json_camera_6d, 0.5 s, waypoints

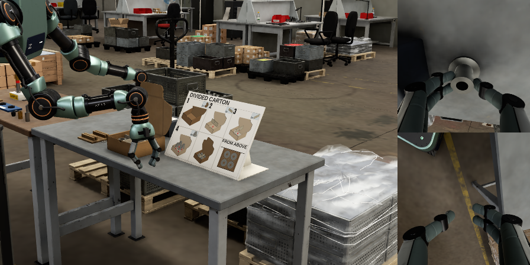R -185 107 1848, 10 97 22, 85 -20 48, 29, tips 0 -24 145, 12 23 147, -12 23 147. L -249 -69 2698, 20 90 39, -75 -12 66, 29, tips 0 23 144, 12 -23 146, -12 -24 146. Base. Camera 1548, 1 -96 -28
{"right": {"position": [-0.185, 0.107, 1.848], "rotation": [-0.514, -0.137, 0.847, 0.852, -0.201, 0.484], "gripper": 0.029, "thumb": [0.000, -0.024, 0.145], "index": [0.012, 0.023, 0.147], "middle": [-0.012, 0.023, 0.147]}, "left": {"position": [-0.249, -0.069, 2.698], "rotation": [-0.637, 0.424, -0.644, -0.745, -0.124, 0.655], "gripper": 0.029, "thumb": [0.000, 0.023, 0.144], "index": [0.012, -0.023, 0.146], "middle": [-0.012, -0.024, 0.146]}, "base": [0.000, 0.000, 0.000]}

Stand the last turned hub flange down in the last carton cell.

{"right": {"position": [-0.185, 0.107, 1.848], "rotation": [-0.514, -0.137, 0.847, 0.852, -0.201, 0.484], "gripper": 0.030, "thumb": [0.000, -0.025, 0.146], "index": [0.012, 0.023, 0.147], "middle": [-0.012, 0.023, 0.147]}, "left": {"position": [-0.249, -0.086, 2.691], "rotation": [-0.636, 0.432, -0.640, -0.744, -0.124, 0.656], "gripper": 0.014, "thumb": [0.000, 0.002, 0.136], "index": [0.012, -0.006, 0.141], "middle": [-0.012, -0.007, 0.141]}, "base": [0.000, 0.000, 0.000]}
